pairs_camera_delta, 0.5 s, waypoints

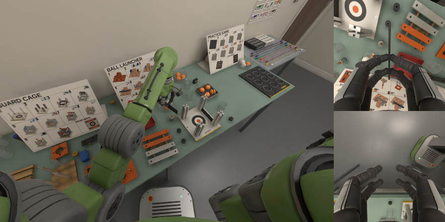R 598 181 531, 0 58 81, -85 43 -31, 29, tips 19 -23 146, 18 23 147, -18 23 147, -18 -23 147. L -8 -45 680, -1 59 81, -67 59 -44, 0, tips 18 6 146, 18 -7 146, -18 -7 146, -18 7 146. Base. Camera 728, 0 -58 -81

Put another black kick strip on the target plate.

R: position x=+0 y=+0 z=+0 grip=+1 thumb thumb_x=-1 thumb_y=-1 thumb_z=+1 middle middle_x=+0 middle_y=+0 middle_z=+0 ring ring_x=+0 ring_y=+0 ring_z=+1 | L: position x=+157 y=+4 z=-7 rotation rx=+0.1 ry=+10.7 rz=+13.4 thumb thumb_x=+0 thumb_y=-23 thumb_z=-13 index index_x=+0 index_y=+33 index_z=-21 middle middle_x=+0 middle_y=+33 middle_z=-22 ring ring_x=+0 ring_y=-32 ring_z=-21 | base forward=+0 left=+0 turn_left=+0.0
